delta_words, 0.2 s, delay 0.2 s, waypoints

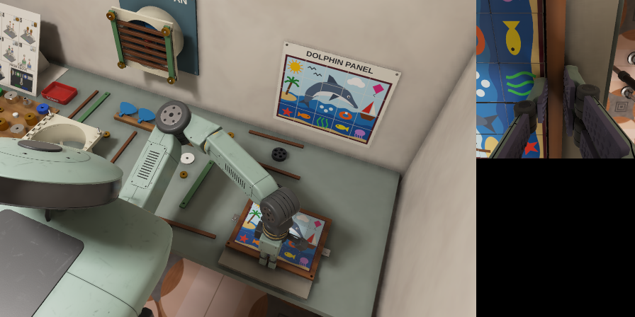R 126 999 509, 1 100 0, -39 0 -92, 16. Base. Camera 1040, 3 76 65, 100 -4 0

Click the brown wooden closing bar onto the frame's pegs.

R right 0 tipaway 0 open 5 B500500500
